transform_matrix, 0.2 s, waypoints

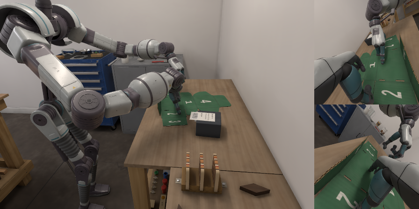R 699 -68 18, 24 0 -97, 2 100 0, 87, tips 22 -16 150, 21 129 153, 9 54 93. L 727 125 90, 11 -7 -99, -51 85 -12, 32, tips 24 -22 136, 24 -94 138, 9 -55 93. Base. Camera 585 -1106 559, -1 89 -45, 100 -2 -6
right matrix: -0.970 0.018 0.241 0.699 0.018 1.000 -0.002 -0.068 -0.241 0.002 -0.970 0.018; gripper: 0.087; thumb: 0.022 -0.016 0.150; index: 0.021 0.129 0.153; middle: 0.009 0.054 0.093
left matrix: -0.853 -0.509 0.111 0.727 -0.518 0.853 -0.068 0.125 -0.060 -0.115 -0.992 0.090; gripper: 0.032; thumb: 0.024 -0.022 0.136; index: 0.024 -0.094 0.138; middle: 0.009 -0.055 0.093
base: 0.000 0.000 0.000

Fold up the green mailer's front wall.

right matrix: -0.974 0.017 0.227 0.699 0.010 0.999 -0.033 -0.070 -0.228 -0.030 -0.973 -0.008; gripper: 0.073; thumb: 0.026 -0.008 0.152; index: 0.028 0.113 0.157
left matrix: -0.920 -0.364 0.147 0.762 -0.376 0.925 -0.059 0.136 -0.115 -0.110 -0.987 0.065; thumb: 0.023 -0.022 0.136; index: 0.024 -0.094 0.139
